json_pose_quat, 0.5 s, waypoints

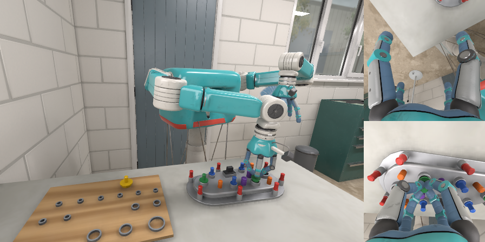R 514 -125 950, -3 3 -100, -83 -56 1, 5, tips 0 -8 122, 8 0 121, 0 11 122, -11 0 122. L 413 122 1092, 0 0 -100, 0 -100 0, 126, tips 0 73 123, 73 0 123, 0 -73 123, -73 0 123. Base. Camera 812 -593 1253, -83 49 -27, 50 86 4
{"right": {"position": [0.514, -0.125, 0.950], "rotation": [0.005, -0.883, 0.469, 0.020], "gripper": 0.005, "thumb": [0.000, -0.008, 0.122], "index": [0.008, 0.000, 0.121], "middle": [0.000, 0.011, 0.122], "ring": [-0.011, 0.000, 0.122]}, "left": {"position": [0.413, 0.122, 1.092], "rotation": [0.000, 1.000, 0.000, 0.000], "gripper": 0.126, "thumb": [0.000, 0.073, 0.123], "index": [0.073, 0.000, 0.123], "middle": [0.000, -0.073, 0.123], "ring": [-0.073, 0.000, 0.123]}, "base": [0.000, 0.000, 0.000]}

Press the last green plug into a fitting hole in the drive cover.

{"right": {"position": [0.512, -0.126, 0.934], "rotation": [0.002, -0.883, 0.468, 0.019], "gripper": 0.000, "thumb": [0.000, 0.011, 0.108], "index": [-0.017, 0.000, 0.102], "middle": [-0.001, -0.017, 0.100], "ring": [0.018, 0.000, 0.100]}, "left": {"position": [0.412, 0.122, 1.092]}}
